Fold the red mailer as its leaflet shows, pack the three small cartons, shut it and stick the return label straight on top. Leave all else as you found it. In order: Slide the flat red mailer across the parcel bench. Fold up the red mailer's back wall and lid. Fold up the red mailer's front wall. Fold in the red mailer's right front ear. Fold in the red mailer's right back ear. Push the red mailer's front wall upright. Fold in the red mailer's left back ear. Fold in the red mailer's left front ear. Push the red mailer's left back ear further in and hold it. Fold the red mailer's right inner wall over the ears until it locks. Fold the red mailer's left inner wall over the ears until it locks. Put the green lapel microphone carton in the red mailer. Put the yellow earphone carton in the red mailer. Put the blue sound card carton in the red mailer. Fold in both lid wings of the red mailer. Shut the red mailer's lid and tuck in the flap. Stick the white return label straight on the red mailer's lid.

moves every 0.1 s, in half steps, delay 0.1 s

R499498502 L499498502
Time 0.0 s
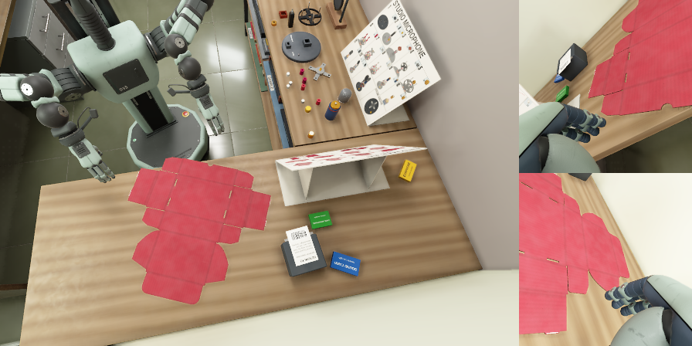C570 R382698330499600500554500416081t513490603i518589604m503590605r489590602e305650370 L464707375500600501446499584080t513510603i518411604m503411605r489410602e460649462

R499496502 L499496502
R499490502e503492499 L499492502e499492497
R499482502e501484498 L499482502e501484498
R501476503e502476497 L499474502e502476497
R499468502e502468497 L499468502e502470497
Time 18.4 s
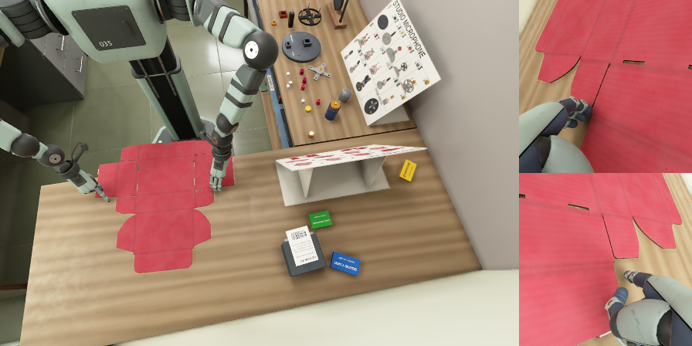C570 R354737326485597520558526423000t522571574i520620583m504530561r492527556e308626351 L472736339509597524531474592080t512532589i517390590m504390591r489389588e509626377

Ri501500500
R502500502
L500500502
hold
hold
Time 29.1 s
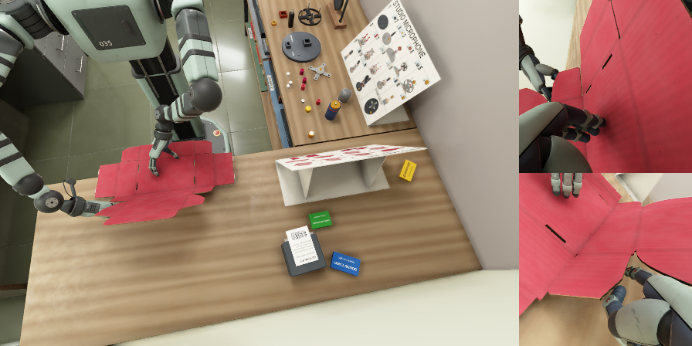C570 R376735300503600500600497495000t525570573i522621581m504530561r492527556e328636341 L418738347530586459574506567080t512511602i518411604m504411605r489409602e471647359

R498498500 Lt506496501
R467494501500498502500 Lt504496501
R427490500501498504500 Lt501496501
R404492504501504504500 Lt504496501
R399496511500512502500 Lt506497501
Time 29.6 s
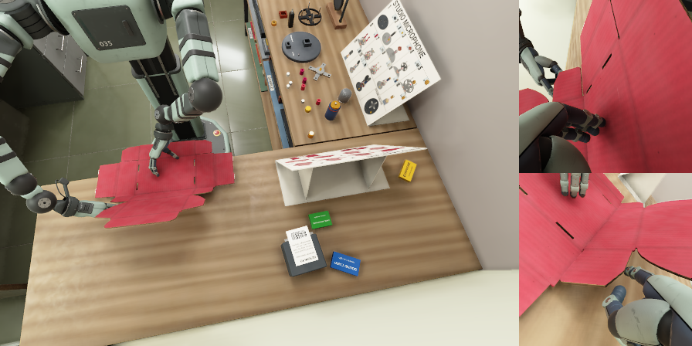C570 R369734299502600500600499496000t525570573i523621581m504530561r492527556e325634342 L418738347530586459574506567080t511510602i518411604m504411605r489409602e471647360

R408498531498518498500e427496534 Lt504497501
R422500552498522489500 Lt505497501
R445498576497522483500 L505502505t506497501
R468496594496520477500 L505488505t504497501
R481494602494518475500 L506476503t504497501i503504501
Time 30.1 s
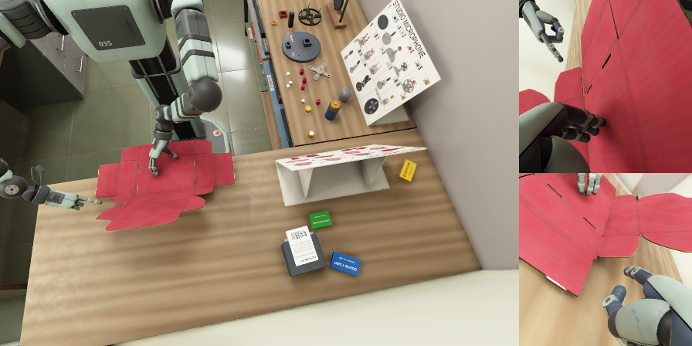C570 R346734310508600498598492480000t525570573i523621581m505530561r492527556e304631353 L418738347531586459574506567080t511509602i519412605m504411605r489409602e471647360

R483492603492518474500 L504470501t501499501i499500500
R490494569495512483500 L504478503t500502501i496496499
R497498530 Lt498503500i496494498
R502500502500500498500 L502498500t500503499
R502500498 Lt500502499
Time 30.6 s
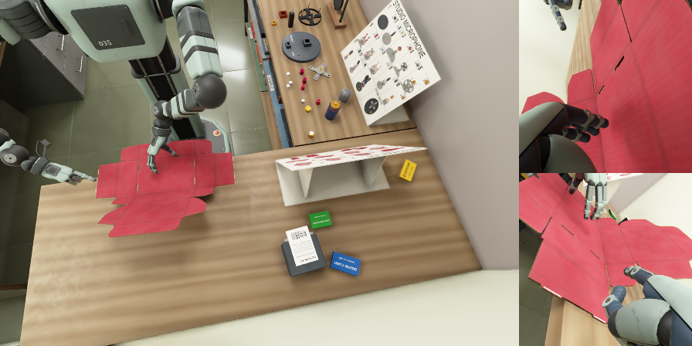C570 R342732330524597491591474469000t525570573i523621581m505530561r492527556e290632369 L418732348530586459574505567080t514509604i519413605m504411605r489409602e475644360

Lt501501500
Lt499501500
Rt500500499
Rt500497505i499499501m500501502 Lt499500500
Rt499474526i498496504m500508517r500502510
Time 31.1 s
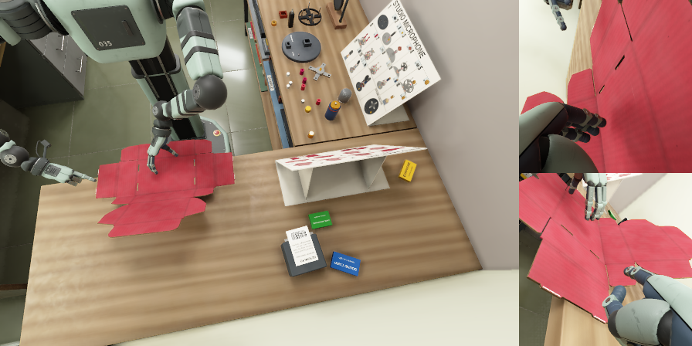C570 R342733329525597492591474469000t525570573i523621581m505530561r492527556e290632369 L418732348530586459574505567080t513511603i518411604m504411605r489409602e475644360

Rt498435532i496492506m499533535r498519533
Rt491413515i496491507m499563531r497557540
Rt489424494m499572513r497578521
Rt491453483m500551496r500562501
Rt498479488
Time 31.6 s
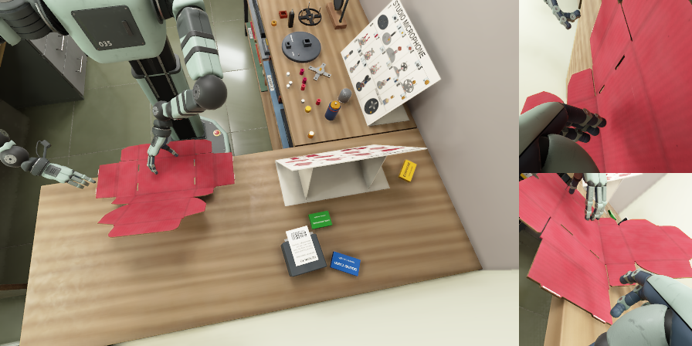C570 R342733329525597492591474469081t518490602i518611589m503586599r489575600e290632369 L418733347530586459574505567080t513511603i518411604m504411605r489409602e475644360

Rm500508496r501513493
Rt502497497r500507496
hold
hold
R515504543499502496500t496500499 L505500495506508501500
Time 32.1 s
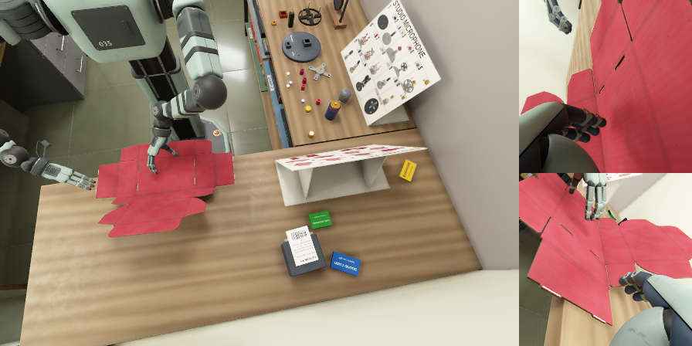C570 R342733329525597492591474469081t517468590i518611589m503611591r490611588e290632369 L418733347530586459574505567080t513511603i518411604m504411605r489409602e475644360

R529508582497502493500e480514533 L510498489513516504500
R534508597495504491500 L514496488517518507500
R534506597495504491500 L512496490517518507500e544480514
R532508597497504491500 L510498488517516505500e533478510
R532508597497504491500 L511498486517516505500e523474506
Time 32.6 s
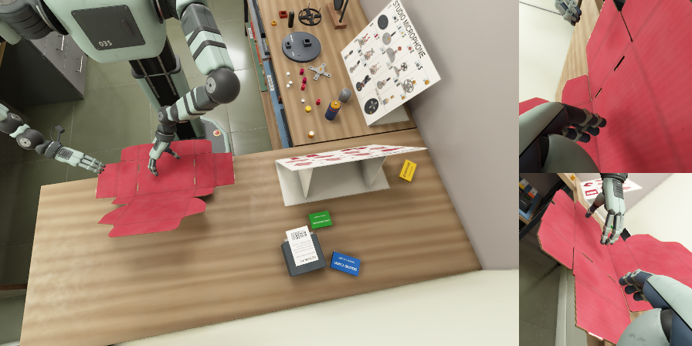C570 R349735348530595488589468467081t513468589i518611589m503611591r490611588e286636376 L420732345522591466582501557080t513511603i518411604m504411605r489409602e485641363

R533508595495504491500 L509496485517518507500
R537510591495504491500 L509496485515518507500
R548514587495502491500 L510498488515518507500
R560518577497502491500 L512498488517518505500
R573526559497502493500 L511498486517518505500
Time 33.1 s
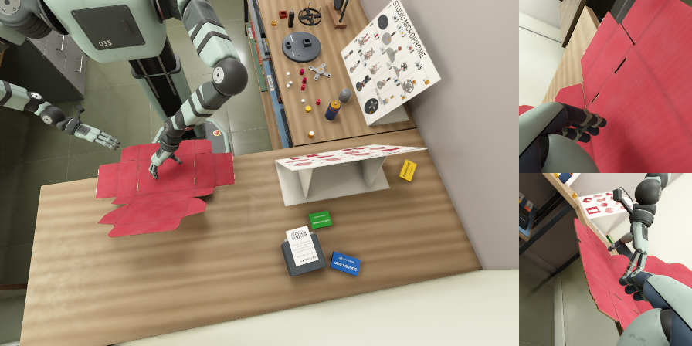C570 R359737373538591484584459465081t513468589i518611589m503611591r490611588e288647377 L422732341512597478590498543080t513511603i518411604m504411605r489409602e490634364

R584530543497500495500 L509498485517518507500
R590532533499498496500 L508498487517518507500
R588536529499500496500 L510496488517518505500
R579550523e561576510 L510496488517518505500
R564558515498500498500 L508500489515516507500
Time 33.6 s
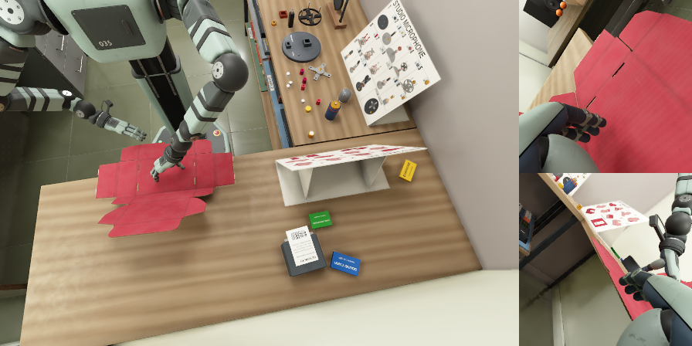C570 R382746384542589482582454465081t513468589i518611590m503611591r490611588e303669374 L424732337505600493596497527080t513511603i518411604m504411605r489409602e489630363

R537540508 L505516495510510504500
R514512502 L502530500
L500528502
L498520502
L500514502
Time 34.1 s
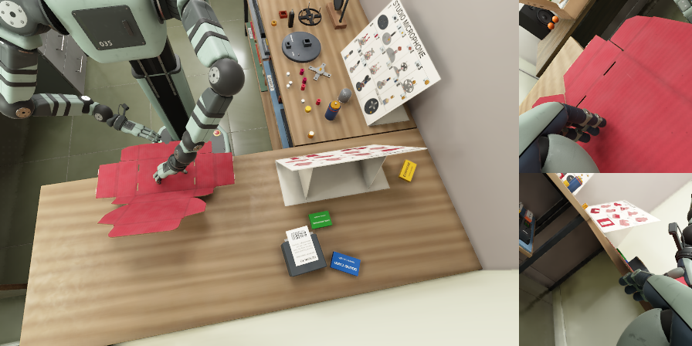C570 R391754386543588482581453465081t513468589i518611590m503611591r490611588e311679376 L425736336502600501598498519080t513511603i518411604m504411605r489409602e487633362

R500500502 L502514502
L504514503
Lm499498501
Lm499498502
hold
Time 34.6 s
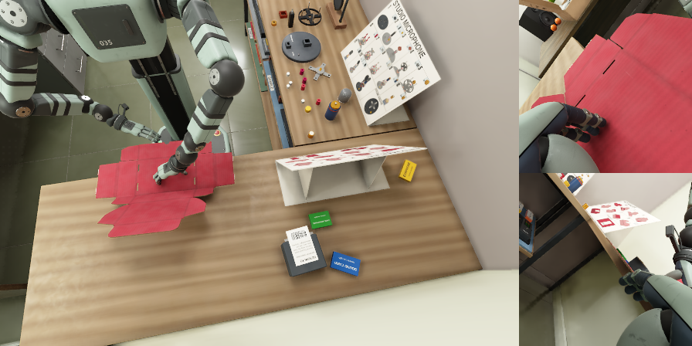C570 R391754386543588482581453466081t513468589i518611590m503611591r490611588e311679376 L425738335500600499598500519080t513511603i518411604m504411604r489409602e487635362

Lm499498502
Lm498498502
R498500500
Lm498497501
R498500500
hold
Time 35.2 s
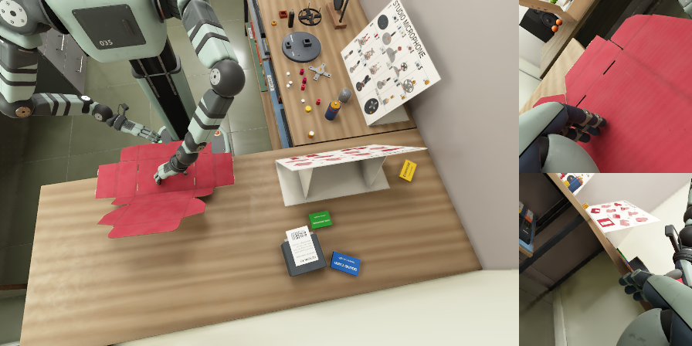C570 R391754386543588482581453466081t513468589i518611590m503611591r490611588e311678376 L425737335499600499598501519080t513511603i518411604m504410605r489409602e487635363

hold
R497496481500498500500
R498490463
R500474465 Lm499500501
R500458474
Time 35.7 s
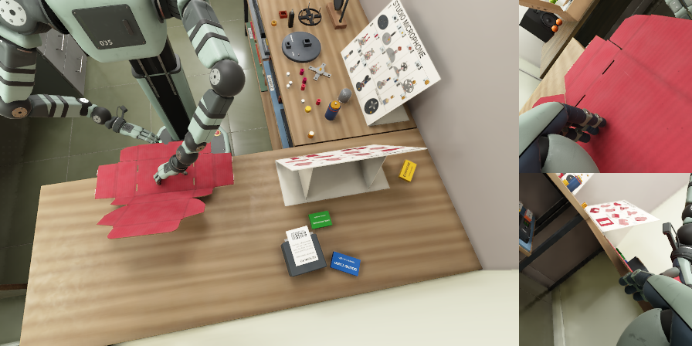C570 R390753382543588482582453467081t513468589i518611590m503611591r491611588e311676374 L425737335499600499598501519080t513511603i518411604m503409605r489409602e487635362

R502446474501500504500 Lm501502501
R503442472504500511500 L501512508503500494500
R501448470508498515500r496506496 Lm502504502
R501454468509496520500r495507495e479436468 Lm503505502
R501460472509494522500r495507495 Lm503506502
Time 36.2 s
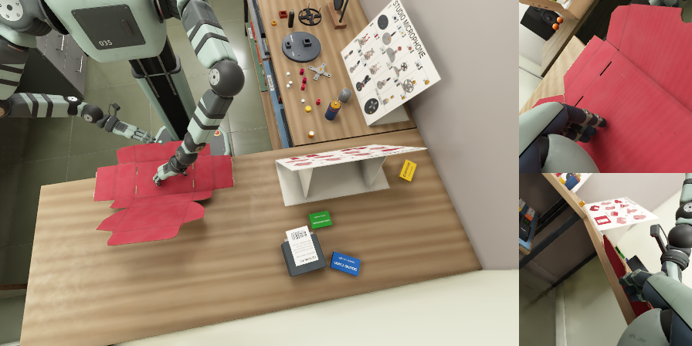C570 R390741376537592485586460467081t513468589i518611590m504611591r494607590e305664366 L425738335500600499598501520080t512511603i518411604m499407605r489410602e487635362

R501462472509492522500r494507495
R501462468510490526500r494506496 Lm504507502
R502462466511488530500r493505496 Lm504507502
R502464464510486534500r493504497 Lm505508502
R502466464510488534500
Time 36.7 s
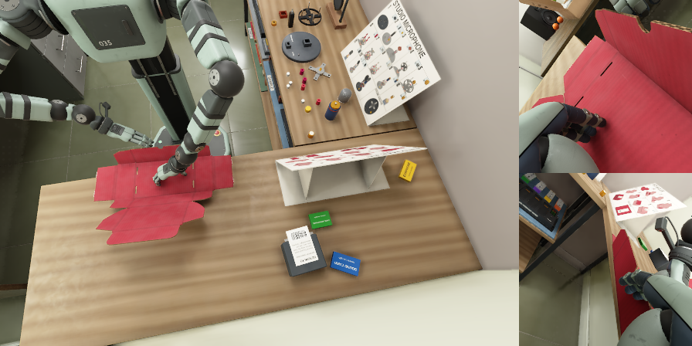C570 R388732369516599495595484474081t513468589i518611590m503611591r490612587e305646356 L425738334500600498598501520080t513511603i518411604m500407605r489410602e487635362

R504470464509494532500 Lm505509502
R506476464507500530500r497502498 Lm506509502
R508480467506502527500 Lm506510502
R508482465505500529500 Lm506510502
R510490455505500531500r496502498
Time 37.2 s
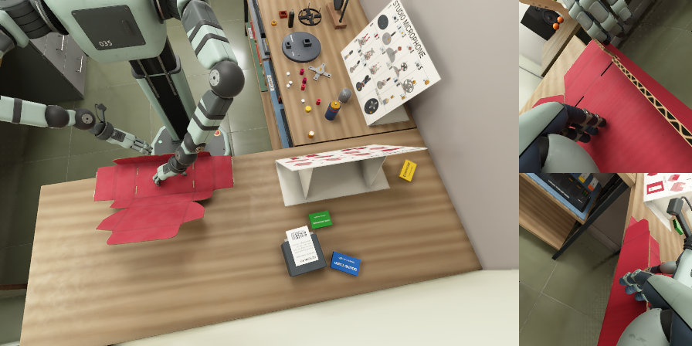C570 R388725360487599503597513480081t513468589i518611590m503611591r489612587e321625343 L424738334499600498598501520080t513511603i518411604m503409605r489410602e487635362

R513496449505502533500r496501499
R510498465504504523500
R504498488501504506500e511496498
R496500512497502491500r496501500e471514503 L504512511
R491502527495502481500 Lm502509502
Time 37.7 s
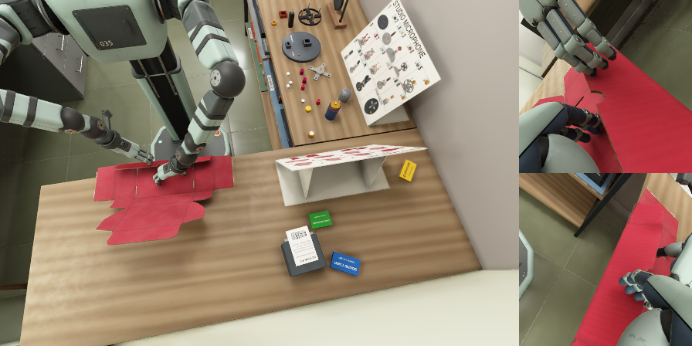C570 R389723353468594507593533481081t513468589i518611590m503611591r489612587e336617339 L425738335499600499598501520080t513511603i518411604m505410605r489410602e487635362

R490504535494502475500r497500500
R492506537494502475500 Lm501508502
R494512536494502473500
R494518536494504473500r499498501
R494522535493504470500r500498502 Lm501507502
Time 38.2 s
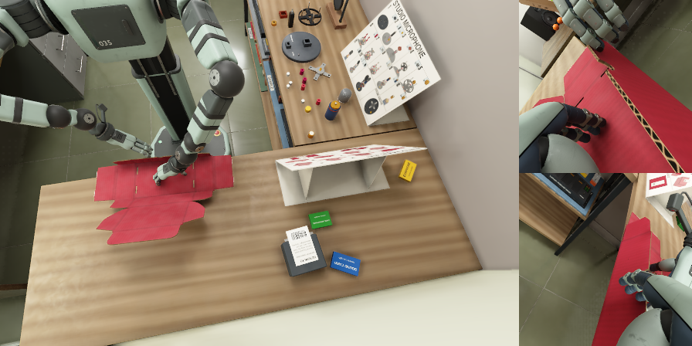C570 R388725361489599503597511479081t513468589i518611590m503611591r487613586e320626344 L424737335499600499598501520080t513511603i518411604m505411605r489410602e487635362

R496524534493504470500 Lm500507502
R499526532492508472500r501499501
R501528531492510472500
R503530529491512472500r501500500
R504530527491512472500r501500500 Lm500506502
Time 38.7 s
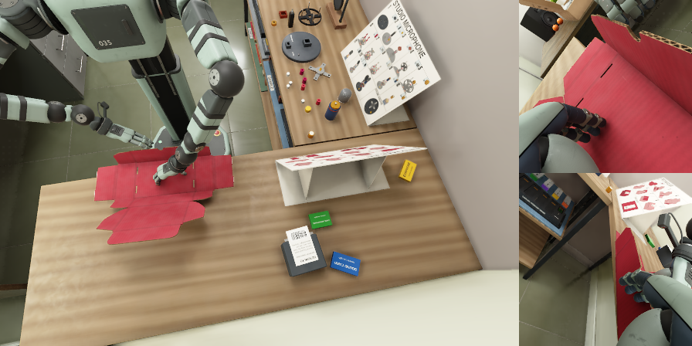C570 R388732369515599496595484473081t513468589i518611590m503611591r488611588e305645356 L424737335499600499598501519080t513511603i518411604m504411605r489410602e487635362

R504534527490510474500
R506534525490510476500 Lm500505502
R505520517
R503506507499502496500
R502500500
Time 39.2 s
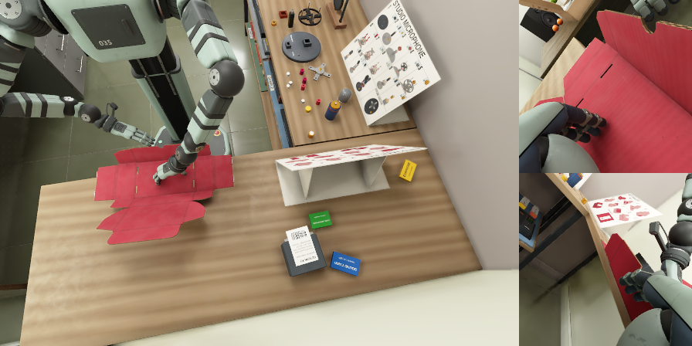C570 R390740375535593487587463467081t513468589i518611590m503611591r489611588e305662365 L424737335499600499598501519080t513511603i518411604m504412606r489410602e487635362

Lm500504502
R495500503
R467504515500498502500
R437506524500496502500e459478526 Lm499504501
R423500511501490506500e450452522
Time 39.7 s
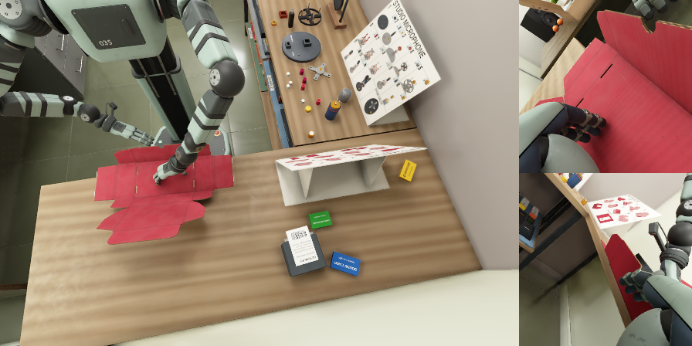C570 R387740377535593487587463467081t513468589i518611590m503611591r489611588e303661366 L425737335499600499598501519080t513511603i518411604m504411606r489410602e487635362

R420496495504484513500
R422494481506480515500 Lm500504501
R425496475505480517500 Lm500503501
R444508468504482515500
R467520466504486513500
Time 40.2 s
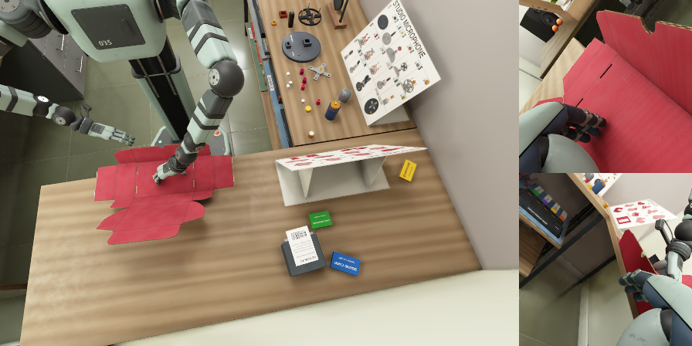C570 R365740375526596494594473480081t513468589i518611590m503611591r489611588e292644370 L424737335499600499598501519080t513511603i518411604m503411605r489410602e487635362

R486516475503492509500 Lm500503502
hold
Lm500502502
R502500502
hold
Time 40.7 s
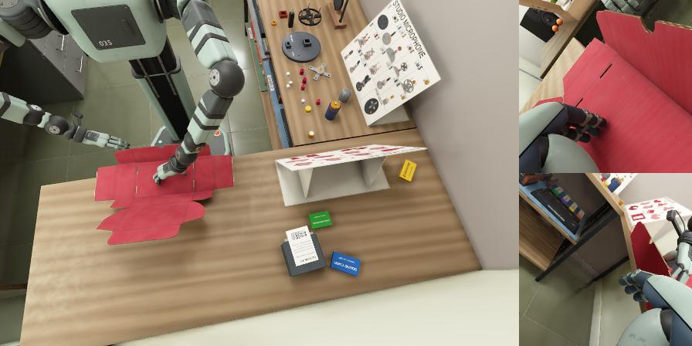C570 R360743370520598497597479486081t513468589i518611590m503611591r489611588e293641367 L425737335499600499598501519080t513511603i518411604m503411605r489410602e487635362

R497498495
R482486473
R469474446500498502500
R478462425501492508500e495448495
R499456419503486519500e515444472
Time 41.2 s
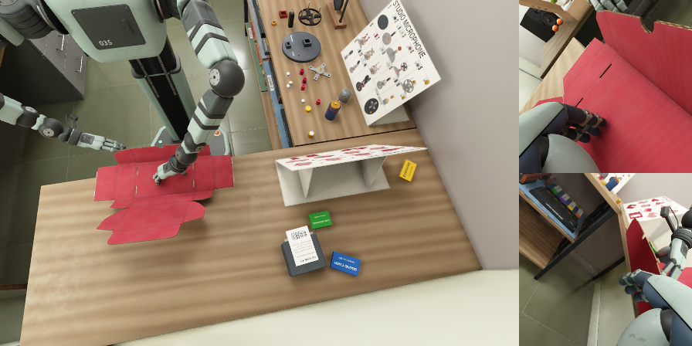C570 R357740364520598497597480486081t513468589i518611590m503611591r489611588e291637368 L425737335499600499598501519080t513511603i518411604m503410605r489410602e487635362

R525456421504482527500
R544460430501482529500
R549468451500486526500r499501499
R543480473500490522500
R539486484499490518500
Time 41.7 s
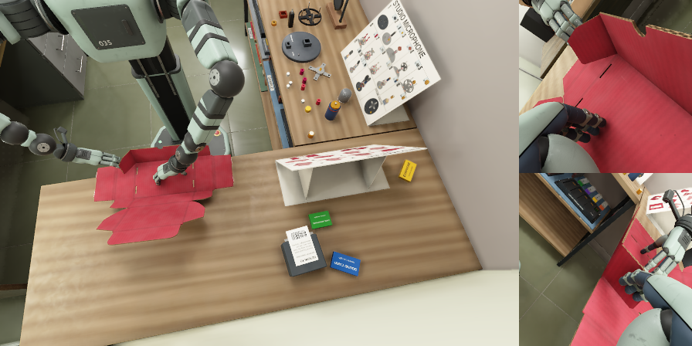C570 R362730345498600500600502501081t513468589i518611590m503611591r490610588e302622355 L425737335499600499598501519080t513511603i518411604m504410605r489410602e487635363

R541488487499492518500
R538490490499494520500
R535492496499496520500
R535492500499496520500
R536492504499496520500 Lm500504501
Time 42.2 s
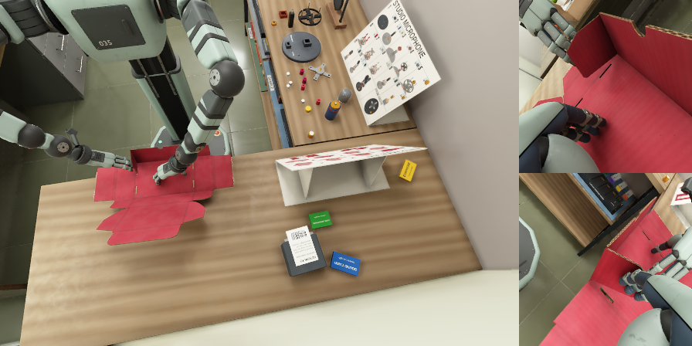C570 R371727342480598498598520507081t513468589i518610590m503611591r489611587e318616345 L425737335499600499598501519080t513511603i518411604m503410605r489410602e487635363

R546494514498498526500
R555496525497498532500e610490474
R553502535496498534500
R541508535498500526500
R505502507500500502500i501501499
